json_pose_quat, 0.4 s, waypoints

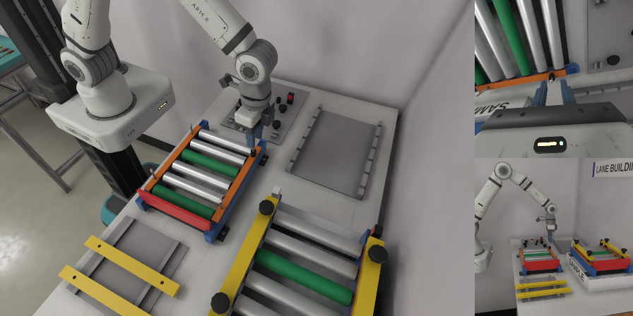R 575 48 982, 0 0 -100, 4 100 0, 27. Base. Camera 797 -386 1501, -34 53 -78, 86 51 -3
{"arm": {"position": [0.575, 0.048, 0.982], "rotation": [0.000, 0.021, 1.000, 0.001], "gripper": 0.027}, "base": [0.000, 0.000, 0.000]}

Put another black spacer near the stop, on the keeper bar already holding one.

{"arm": {"position": [0.545, 0.200, 0.976], "rotation": [-0.001, 0.024, 1.000, -0.001], "gripper": 0.030}}
